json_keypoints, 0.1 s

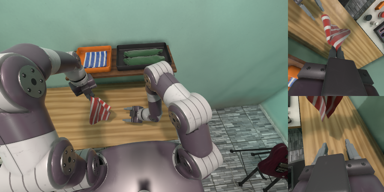R 369 72 923, 34 75 -57, 93 -17 34, 59. L 382 221 1126, -1 0 -100, -50 87 0, 6. Base. Head -6 56. Camera 13 -6 1649, 55 -6 -83, -10 -99 0
{"right": {"points": [328.0, -17.7, 990.6, 332.8, 78.9, 909.2, 405.9, 65.6, 936.2]}, "left": {"points": [383.1, 221.1, 1246.5, 375.7, 232.4, 1126.5, 388.8, 209.9, 1126.4]}, "base": [0.0, 0.0, 0.000], "head": [-0.101, 0.978]}

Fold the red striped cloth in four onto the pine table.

{"right": {"points": [332.3, -18.3, 976.8, 330.3, 89.8, 911.5, 404.7, 76.0, 934.4]}, "left": {"points": [383.4, 221.4, 1246.3, 377.0, 231.0, 1126.4, 388.1, 211.9, 1126.3]}, "base": [-0.2, 0.0, -0.001], "head": [-0.099, 0.978]}
